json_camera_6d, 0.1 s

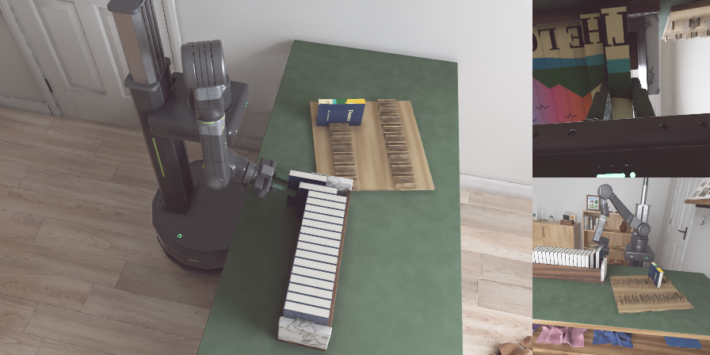R 81 33 1446, 94 34 9, 22 -78 59, 24. Base. Camera 1281, 0 -60 -80
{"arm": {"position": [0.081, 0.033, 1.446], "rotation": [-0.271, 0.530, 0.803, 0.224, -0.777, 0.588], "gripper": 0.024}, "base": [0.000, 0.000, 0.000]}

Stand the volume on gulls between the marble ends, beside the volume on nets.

{"arm": {"position": [0.091, 0.045, 1.444], "rotation": [-0.266, 0.532, 0.804, 0.225, -0.777, 0.588], "gripper": 0.000}, "base": [0.000, 0.000, 0.000]}
